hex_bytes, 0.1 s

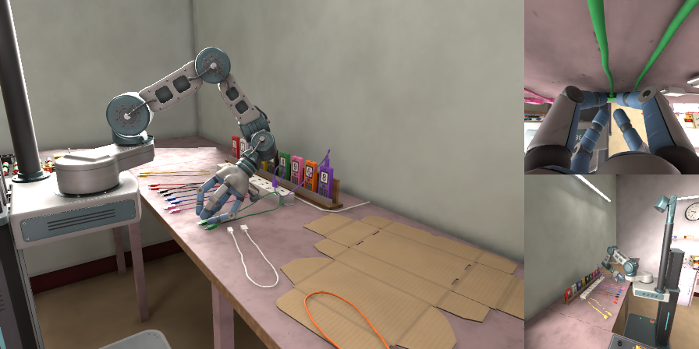R -153 390 875, -62 65 -45, 5 -54 -84, 20, tips 0 -22 156, 22 0 157, 0 17 156, -18 0 156. Base. Camera 416, 0 30 95, 100 -1 0

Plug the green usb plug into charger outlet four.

7E582E7D77EB8177E4E18800800800800800800800800800800800800800800800
